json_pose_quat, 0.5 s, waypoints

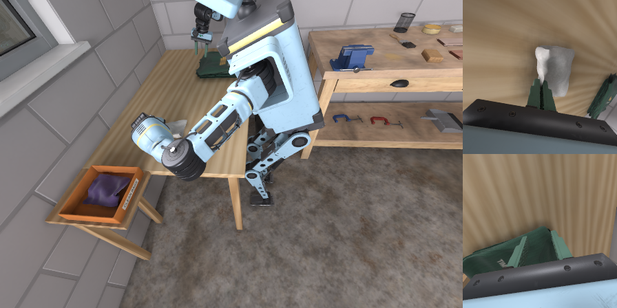R 408 -327 991, 25 1 -97, 97 1 25, 44. L 497 200 837, 6 -55 -83, 0 -83 55, 3. Base. Camera 49 820 1481, 14 -62 -77, -99 -12 -8
{"right": {"position": [0.408, -0.327, 0.991], "rotation": [0.088, 0.699, 0.704, 0.094], "gripper": 0.044}, "left": {"position": [0.497, 0.200, 0.837], "rotation": [0.289, 0.957, 0.009, 0.028], "gripper": 0.003}, "base": [0.000, 0.000, 0.000]}

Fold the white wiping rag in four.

{"right": {"rotation": [0.087, 0.698, 0.704, 0.093], "gripper": 0.045}, "left": {"position": [0.497, 0.207, 0.832], "rotation": [0.302, 0.953, 0.009, 0.028], "gripper": 0.000}}
